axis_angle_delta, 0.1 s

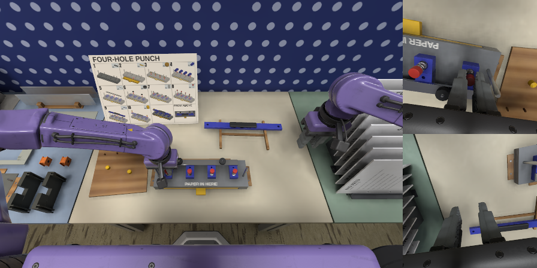R 409 -324 217, 0 0 -100, 0 100 0, 29. L 370 121 89, 1 1 -100, 0 100 1, 14. Base. Head 0 57. Camera 119 0 717, 54 0 -84, 0 -100 0

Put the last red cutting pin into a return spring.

right position: 0.0 0.0 0.0; gripper: 3.0
left position: 0.0 0.0 -0.1; gripper: 2.4
base: 0.0 0.0 0.0
